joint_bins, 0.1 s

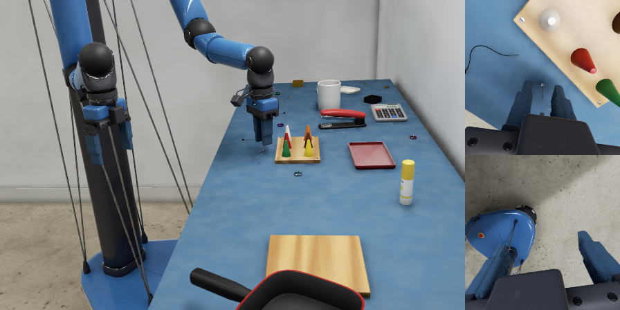R joints 35 -6 120 0 -114 -35, 331 -390 968, 0 0 -100, 0 -100 0, 94. L joints -27 30 59 0 -89 85, 552 -24 899, 0 0 -100, 85 -53 0, 28. Torso joints 799. Base. Camera 1145 -1164 1370, -49 79 -37, 86 50 -7

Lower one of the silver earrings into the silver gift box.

128 128 128 128 128 128 255 128 128 126 128 129 128 77 128 128 128 128
